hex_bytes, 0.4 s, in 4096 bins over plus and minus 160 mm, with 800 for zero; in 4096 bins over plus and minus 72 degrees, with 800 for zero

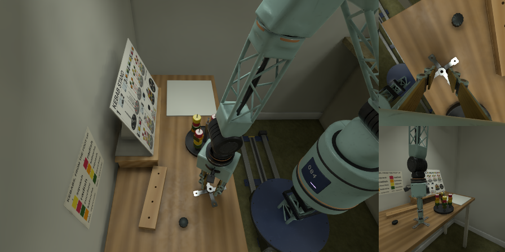R 127 836 385, 1 100 0, -86 1 51, 44. Base. Camera 874, 4 77 64, 100 -5 0

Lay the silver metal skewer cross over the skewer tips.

7F980384D800800800C0B800800800
